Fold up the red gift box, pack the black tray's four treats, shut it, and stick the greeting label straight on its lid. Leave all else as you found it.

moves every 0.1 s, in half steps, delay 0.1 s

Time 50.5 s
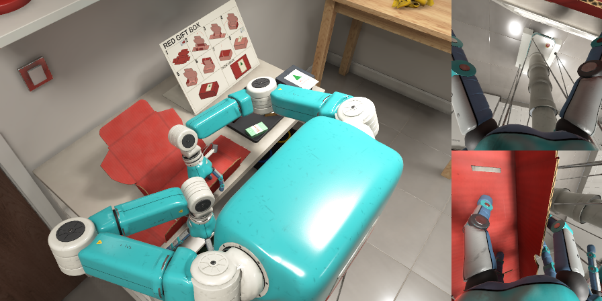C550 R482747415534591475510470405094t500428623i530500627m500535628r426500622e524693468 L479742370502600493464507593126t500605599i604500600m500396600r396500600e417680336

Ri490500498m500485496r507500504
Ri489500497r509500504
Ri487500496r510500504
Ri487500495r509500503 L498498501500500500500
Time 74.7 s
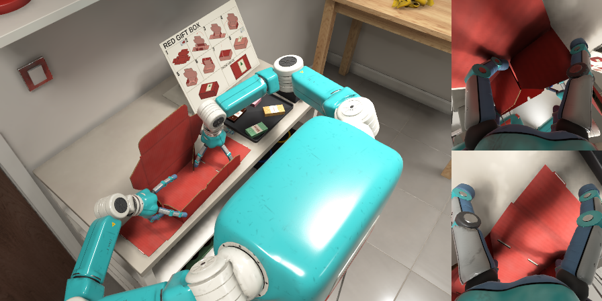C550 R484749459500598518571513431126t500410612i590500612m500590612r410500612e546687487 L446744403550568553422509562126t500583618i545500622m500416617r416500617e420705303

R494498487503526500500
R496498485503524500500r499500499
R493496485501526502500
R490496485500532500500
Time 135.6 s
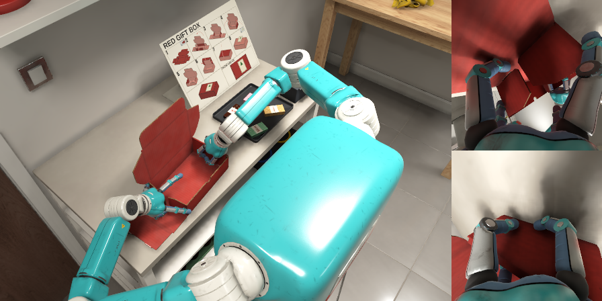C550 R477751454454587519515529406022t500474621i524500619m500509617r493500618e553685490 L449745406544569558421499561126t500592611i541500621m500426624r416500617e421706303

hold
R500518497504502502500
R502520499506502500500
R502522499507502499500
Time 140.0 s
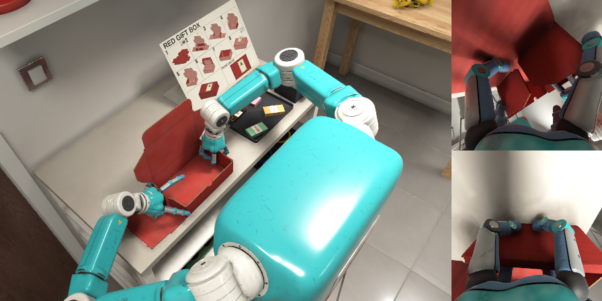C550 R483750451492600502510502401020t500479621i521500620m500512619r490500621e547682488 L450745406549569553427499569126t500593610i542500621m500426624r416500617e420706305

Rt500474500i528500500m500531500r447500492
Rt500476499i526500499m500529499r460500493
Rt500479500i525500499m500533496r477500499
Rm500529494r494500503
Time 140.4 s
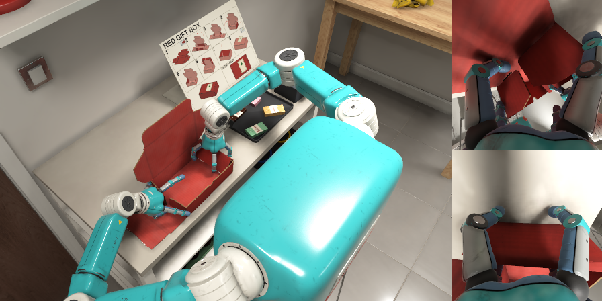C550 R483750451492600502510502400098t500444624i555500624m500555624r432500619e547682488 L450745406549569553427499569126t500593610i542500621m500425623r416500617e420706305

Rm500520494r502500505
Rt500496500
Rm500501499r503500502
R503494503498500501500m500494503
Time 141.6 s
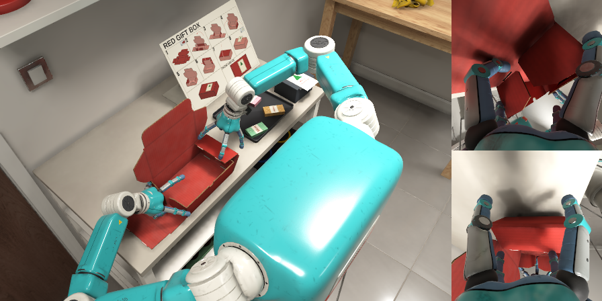C550 R491734457468594490498489401126t500427624i573500623m500571622r427500623e571675496 L450745406549569553427499569126t500593610i542500621m500425623r416500617e420706305

R528474502489522525500
R530478501489522525500
R528484500487520524500 L499506498
R527486501484518521500
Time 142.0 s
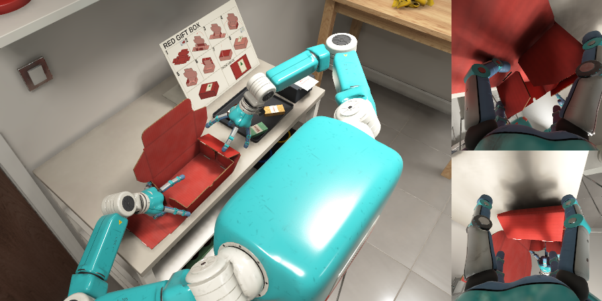C550 R497728458449585490485479403126t500427624i573500623m500573623r427500623e588674496 L450745406549569553427499569126t500593610i542500621m500424623r416500617e420706305

R523494502476514515500
R518502503469510510500
R514506504468506506500
R511510504466502503500
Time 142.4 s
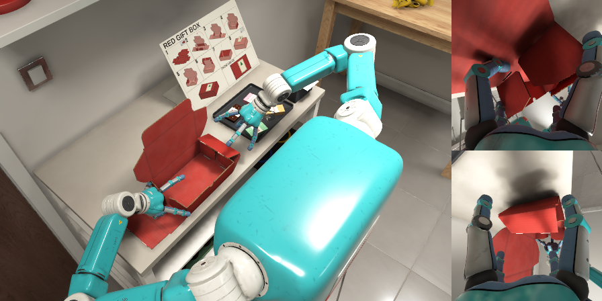C550 R502727458437576482478461411126t500427624i573500623m500573623r427500623e601673494 L450745406549569553427499569126t500593610i542500621m500424623r416500617e420706305

R507512505464498501500
R507514505466498500500
R508514506466500500500
R508512504464500501500e509524495
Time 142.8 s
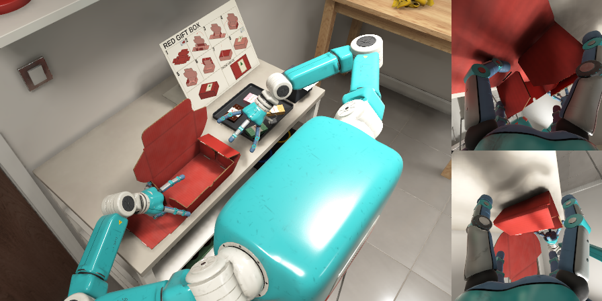C550 R504730458437568463479439424126t500427624i573500623m500573623r427500623e606674493 L450745406549569553427499569126t500593610i542500621m500424623r416500617e420706305

R508512504466498503500
R507512502467498502500
R506506500480500501500
hold
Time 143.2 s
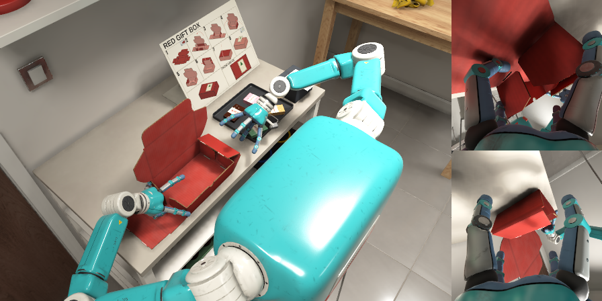C550 R505733459436556447479421442126t500427624i573500623m500573623r427500623e608681491 L450745406549569553427499569126t500593610i542500621m500424623r416500617e420706305

hold
R499498498
hold
Ri504500499r496500499
Ri511500495r490500495
Ri512500494r485500491
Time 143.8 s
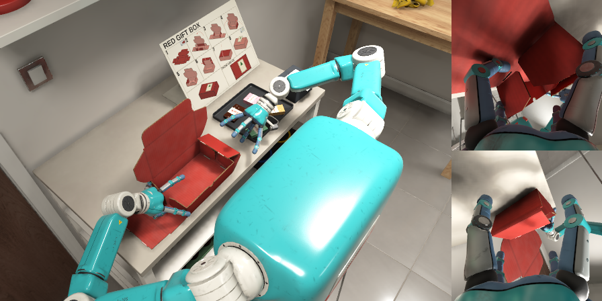C550 R506733459436554446480420444126t500427624i574500623m500573623r426500623e609682491 L450745406549569553427499569126t500593610i542500621m500424623r416500617e420706305

Ri517500489r485500491
Ri514500490r489500492
Ri510500492r491500493
hold
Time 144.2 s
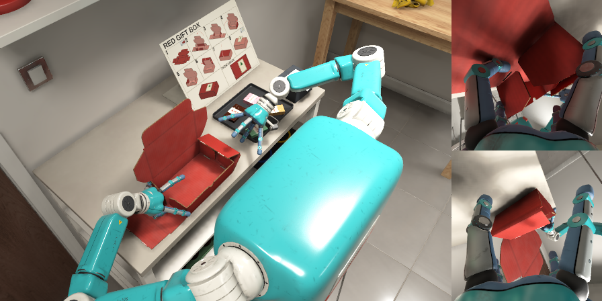C550 R506733459436554446480420444126t500427624i591500613m500573623r409500613e609682491 L450745406549569553427499569126t500593610i542500621m500424623r416500617e420706305

Rr494500495
Rt500501500i503500497m500497500r498500498
Rt500501499i503500497m500487503
Rt500516505m500481505
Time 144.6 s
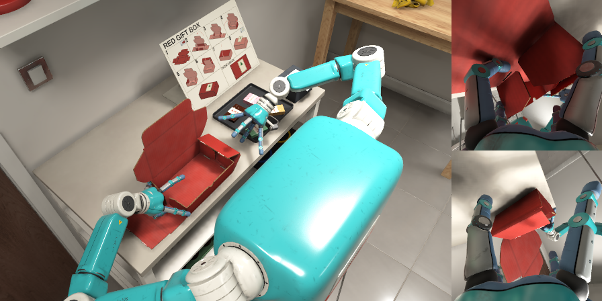C550 R506733459436554446480420444126t500428624i594500611m500572623r406500611e609682491 L450745406549569553427499569126t500593610i542500621m500424623r416500617e420706305

Rt500518505m500481504
Rt500517503m500482502
Rt500509501m500487501
Rt500507499m500490499
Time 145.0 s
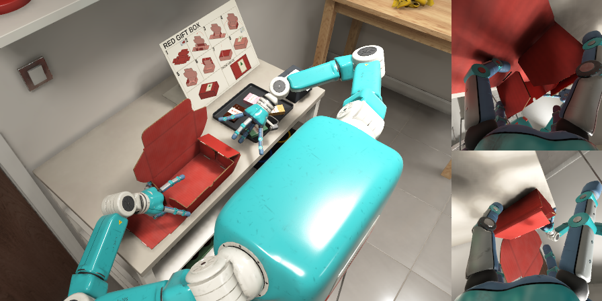C550 R506733459436554446480420444093t500445628i594500611m500551627r410500614e609682491 L450745406549569553427499569126t500593610i542500621m500424623r416500617e420706305

Rt500508499m500492499
Rt500510498m500494498
Rt500512497m500494498
Rt500512496m500494498
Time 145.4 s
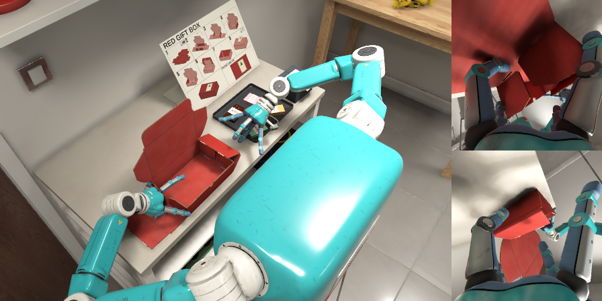C550 R506733459436554446480420444072t500455627i594500611m500540626r410500614e609682491 L450745406549569553427499569126t500593610i542500621m500424623r416500617e420706305

Rm500495498
hold
Rm500498499
hold
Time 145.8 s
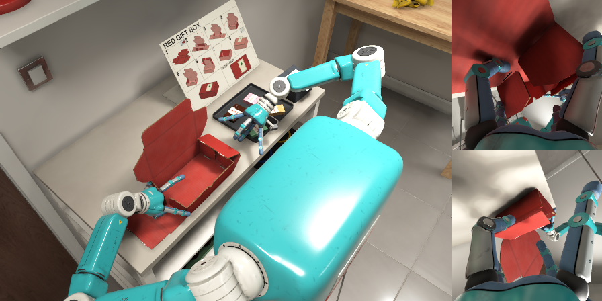C550 R506733459436554446480420444053t500467623i594500611m500533624r410500614e609682491 L450745406549569553427499569126t500593610i542500621m500424623r416500617e420706305

hold
R502496499
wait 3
R484524485497498503500
R471544469494496505500
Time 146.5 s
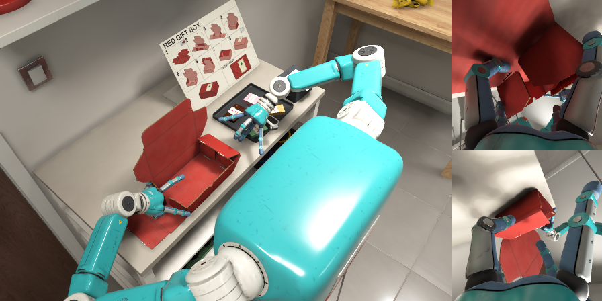C550 R506732459436554446480420444053t500467623i594500611m500533623r410500614e609682491 L450745406549569553427499569126t500593610i542500621m500424623r416500617e420706305

R465536462
R465516459502500499500
R469496461510504494500e447468518
R474484467518506487500
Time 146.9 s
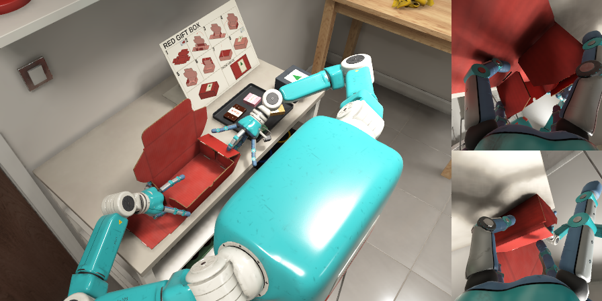C550 R499740451436552443482418446053t500467623i594500611m500533623r410500614e601690492 L450745406549569553427499569126t500593610i542500621m500424623r416500617e420706305

R478482471524508485500
R481486471524508485500
R482492473525508484500
R483500477529510481500
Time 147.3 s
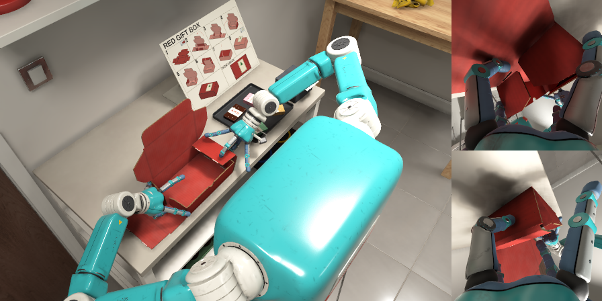C550 R494737444439566456472430435054t500466623i594500611m500533623r410500614e588676496 L450745406549569553427499569126t500593610i542500621m500424623r416500617e420706305

R484502482529512481500t500502500
R487504488529512481500t500503500
R494504492522510486500
Rt500503500
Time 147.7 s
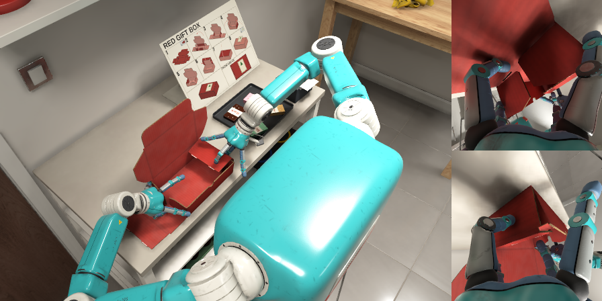C550 R491738441446580473459447425053t500466623i594500611m500533623r410500614e575677496 L450745406549569553427499569126t500593610i542500621m500424623r416500617e420706305

hold
Rt500501500
Rm500498500r494500495
R499502498508504494500m500490500
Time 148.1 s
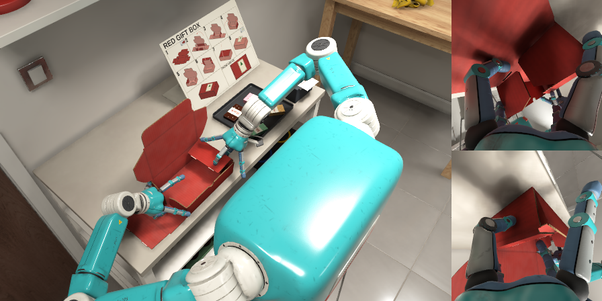C550 R491739441448583481455455423052t500468623i594500611m500533623r410500614e572678496 L450745406549569553427499569126t500593610i542500621m500424623r416500617e420706305

R497508497518508487500m500487500
R496510495525508484500m500487500
R500510497527510482500t500508498i502500498m500493497
R500506500522510486500t500509497i501500499m500497497r501500501
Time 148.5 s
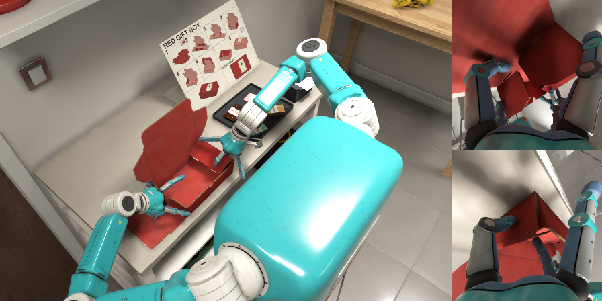C550 R491741441456590496447471420040t500468623i594500611m500522624r404500609e564678495 L450745406549569553427499569126t500593610i542500620m500424623r416500617e420706305

R501506502517510489500t500512497m500495497
R503504503511508491500t500511497i500500499r502500502
R503502503506504495500i500500499m500493498r502500502
R504502502503502497500t500507498i500500499m500492497r502500502
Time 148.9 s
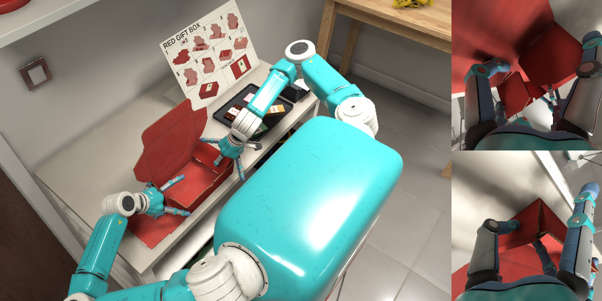C550 R491743442463593509440484421028t500477621i592500613m500519621r406500610e555678492 L450745406549569553428499569126t500593610i542500620m500424623r416500617e420706305

R504500502502502499500t500507498i501500499m500491496r502500502
R505500503500502500500t500507498m500490496
R504502505t500507498i502500498m500490496r502500501
R504502505t500507498m500489496
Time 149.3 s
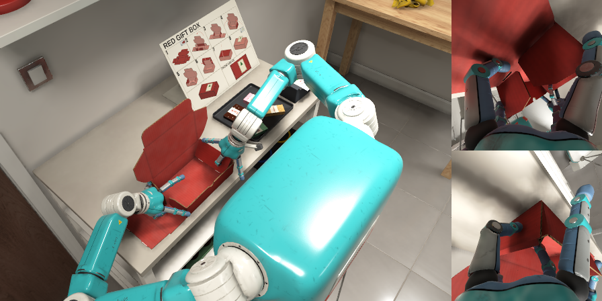C550 R492743442464593510439485422020t500482621i589500614m500515620r407500612e555678492 L450745406549569553428499569126t500593610i542500620m500424623r416500617e420706305

Rt500507497i502500498m500488495r501500501
R503500500t500507497m500486494r504500503
R503500500t500508497i503500498m500485492
Rt500509496i503500498m500484491r502500502
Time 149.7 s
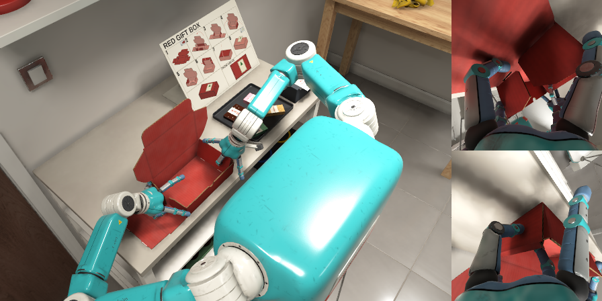C550 R492744443464593510439485422013t500486620i587500616m500512620r411500614e556678492 L450745406549569553428499569126t500593610i542500620m500424623r416500617e420706305

Rt500509496i502500498m500483490r502500501
Rt500510495m500481489r503500502
R502502499t500511494i499500500m500480488
R502508499502500499500t500512494i496500503m500479487r504500503
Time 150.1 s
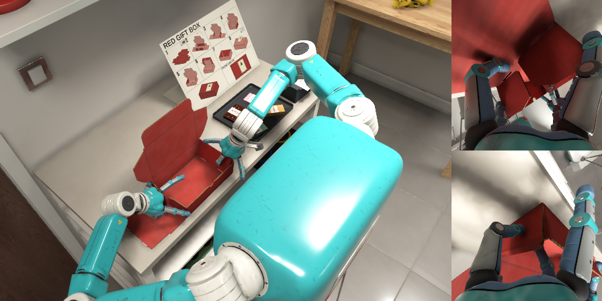C550 R492744443464593510439485422011t500487620i589500615m500511621r411500615e556678492 L450745406549569553428499569126t500593610i542500620m500424623r416500617e420706305

R504514499t500513493i494500504m500479486
R506518498500498497500t500513493m500478486
R505522496t500513493i497500502m500477485r503500502
R506524495499498496500t500514492i497500501m500476483
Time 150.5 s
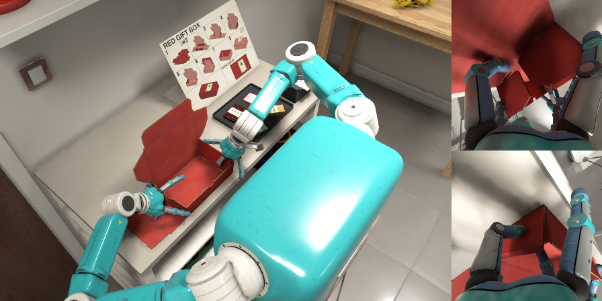C550 R492745443463592512440486421008t500489619i584500618m500510620r410500614e556679492 L450745406549569553428499569126t500593610i542500620m500425623r416500617e420706305

R508528494t500514491i497500501m500475482r504500503
R508532494498500494500t500515491i497500502m500475481r506500504
R508532494498500494500i496500502m500474481r505500504
hold
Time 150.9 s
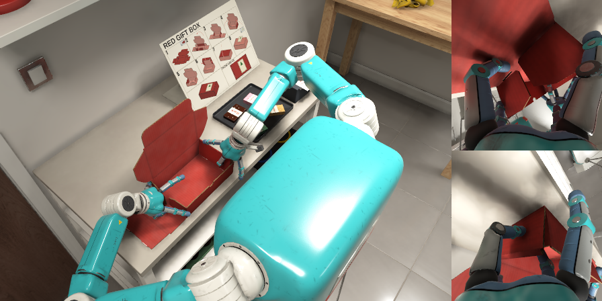C550 R492745443463592513441488421006t500489618i581500619m500509619r409500613e555679492 L450745406549569553428499569126t500593610i542500620m500425623r416500617e420706305

Rt500516490i498500501m500473480
Rt500517490m500473479
Rt500517489i501500499m500472478
Ri513500492
Ri516500489
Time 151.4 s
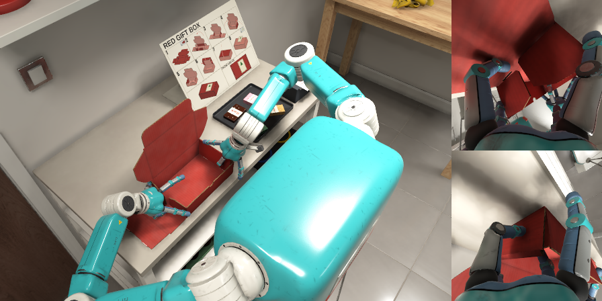C550 R492745443463592514441488420006t500490618i578500620m500509618r409500613e555679492 L450745406549569553428499569126t500593610i542500620m500425623r416500617e420706305

Ri516500489
Ri511500491
hold
hold
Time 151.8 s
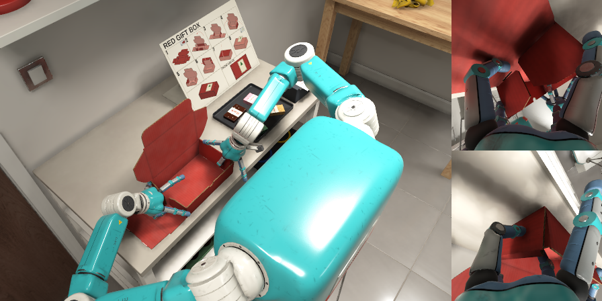C550 R492745443463592514441488420006t500490618i596500608m500509618r409500613e555680492 L450745406549569553428499569126t500593610i542500620m500425623r416500617e420706305

hold
hold
hold
R508526494492500491500
R506524495490500488500
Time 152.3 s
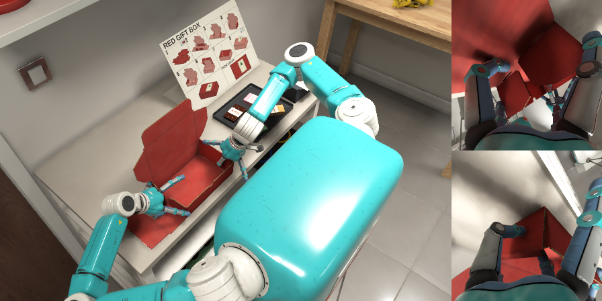C550 R492745443463592514441488420006t500490618i598500606m500509618r409500613e555680492 L450745406549569553428499569126t500593610i542500620m500425623r416500617e420706305

R505522496490500485500
R505520496489500483500
R505520496486500483500
R503520497486502486500
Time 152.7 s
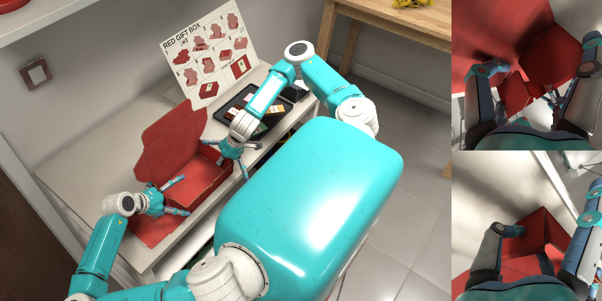C550 R492745443469594510441489420006t500489618i598500606m500508618r406500611e554678492 L450745406549569553428499569126t500593610i542500620m500425623r416500617e420706305

R506520498490504488500
R506520498
hold
hold
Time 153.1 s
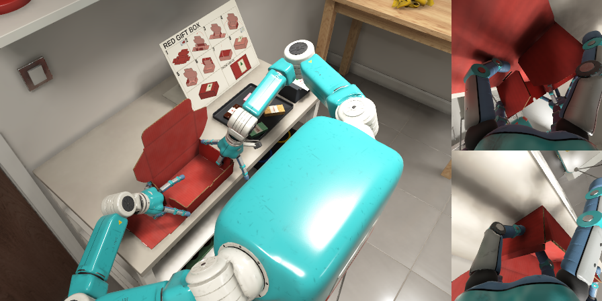C550 R492745443471595508441489420006t500488619i598500606m500508619r405500609e554677492 L450745406549569553428499569126t500593610i542500620m500425623r416500617e420706305

R506520498489504491500
R504518499488506489500
hold
R506518500491506489500
hold
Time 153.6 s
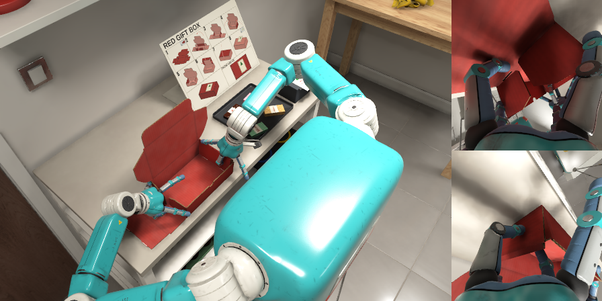C550 R492745443472596507440488421006t500488619i598500606m500508619r404500609e554677492 L450745406549569553428499569126t500593610i542500620m500425623r416500617e420706305

hold
Rm500502498
Rm500508500
hold
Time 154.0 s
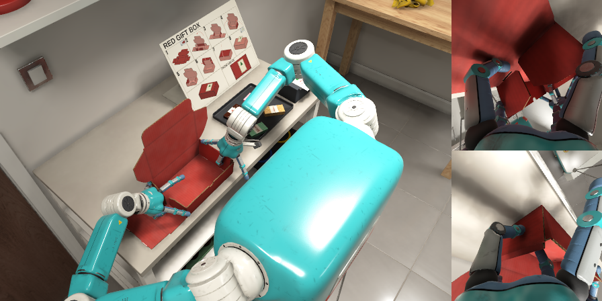C550 R492745443472596507440489421007t500488619i598500606m500509619r404500609e554677492 L450745406549569553428499569126t500593610i542500620m500425623r416500617e420706305

Rm500508499
R502516493m500508499r513500511
Rt500510493m500504499r514501512
Li505500502
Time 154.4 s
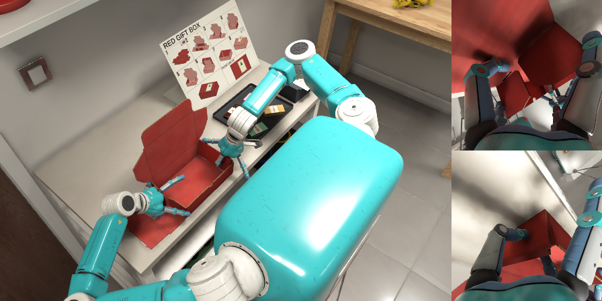C550 R493746444473596507438489422010t500497614i598500606m500521619r402500607e555678492 L450745405549570553428499569126t500593610i542500620m500424623r416500617e420706305

Rm500492501
Rr503500503 Li504500502
Rr500501500 Li506500502
Rt500506496m501496500r499500499 Li508500502
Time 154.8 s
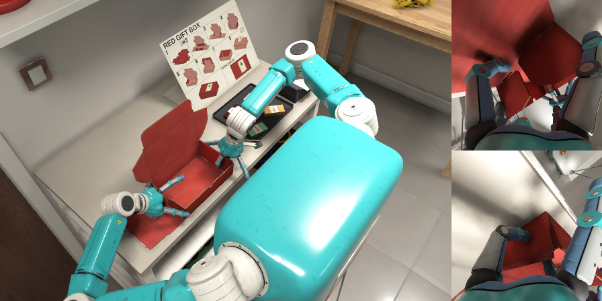C550 R494747444475597505436488424009t500499613i598500606m500521620r409500613e555678492 L449745405549570552428499569126t500593610i541500621m500424623r416500617e420706305

Rm501497500 Li511500502
R497500490497498500500t500500503i498500502m500501501r495500496
R497498490498504501500t500498506i497500503m500490496r497500498
R497496490497512503500t500505501i495500504m500479489r501500500
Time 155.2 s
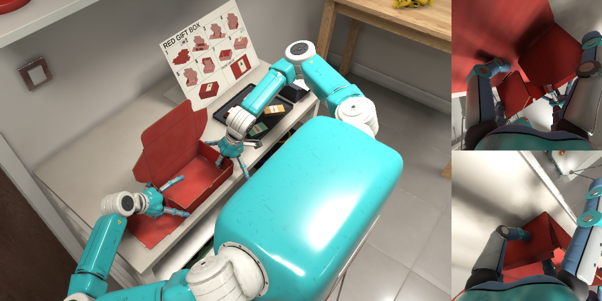C550 R494747444476597505436488424009t500499614i598500607m500521622r408500612e555678492 L449745405549570552428499569126t500593610i541500622m500424623r416500617e420705305

R499494493497518505500t500511494i495500504m500477487r504500503
R500496494499520508500t500511493i495500504m500486493r505500504
R499496496501522510500t500507496i495500504m500496498r505500504
R498496494499522511500t500504498i495500504m500499500r506500504
